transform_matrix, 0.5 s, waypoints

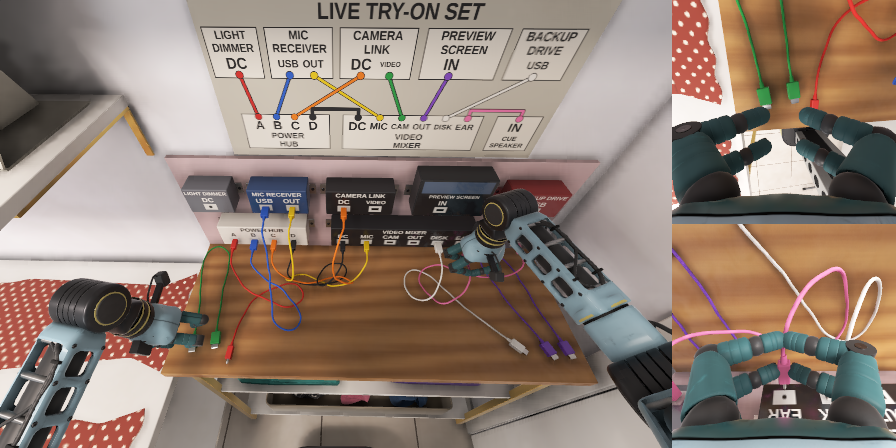R 513 -316 69, 5 0 -100, 1 100 0, 0, tips 19 -6 109, 19 5 108, -19 11 108, -19 -12 108. L 348 302 82, 17 -16 -97, -3 -99 16, 24, tips 19 21 110, 19 -20 109, -19 -20 109, -19 20 109. Base. Head 0 49. Camera 131 0 671, 66 0 -75, 0 -100 0
right matrix: -0.999 0.015 0.052 0.513 0.015 1.000 0.001 -0.316 -0.052 0.002 -0.999 0.069; gripper: 0.000; thumb: 0.019 -0.006 0.109; index: 0.019 0.005 0.108; middle: -0.019 0.011 0.108; ring: -0.019 -0.012 0.108
left matrix: 0.986 -0.030 0.166 0.348 -0.004 -0.987 -0.159 0.302 0.169 0.156 -0.973 0.082; gripper: 0.024; thumb: 0.019 0.021 0.110; index: 0.019 -0.020 0.109; middle: -0.019 -0.020 0.109; ring: -0.019 0.020 0.109
base: 0.000 0.000 0.000
head: 0.001 0.848

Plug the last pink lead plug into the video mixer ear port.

right matrix: -0.997 0.034 0.068 0.528 0.034 0.999 -0.008 -0.316 -0.069 -0.006 -0.998 0.068; gripper: 0.001; thumb: 0.019 0.004 0.100; index: 0.019 -0.009 0.097; middle: -0.019 -0.003 0.097; ring: -0.019 0.003 0.097
left thumb: 0.019 0.021 0.109
